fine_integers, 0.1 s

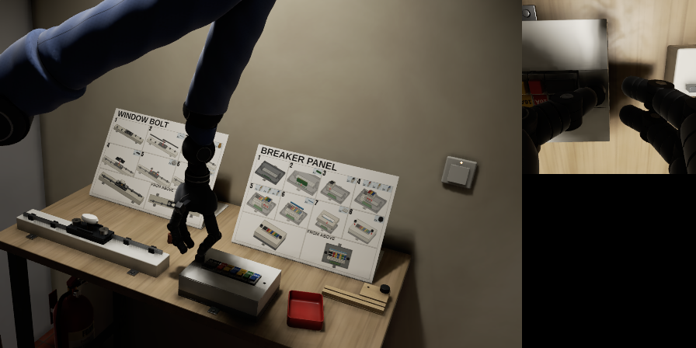R 215 -628 105, 1 -1 -100, 58 82 0, 22, tips 0 -23 177, 15 21 179, -15 22 178. Base. Camera -966 -582 829, 90 -15 -40, -12 -99 9
21470,-62758,10543,9488,29849,-52,2195,0,-2299,17689,1517,2133,17856,-1517,2160,17844,0,0,0

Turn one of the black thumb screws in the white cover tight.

20857,-62471,10510,3381,31130,-9,2180,0,-2337,17680,1517,2122,17861,-1517,2149,17848,-2,3,2
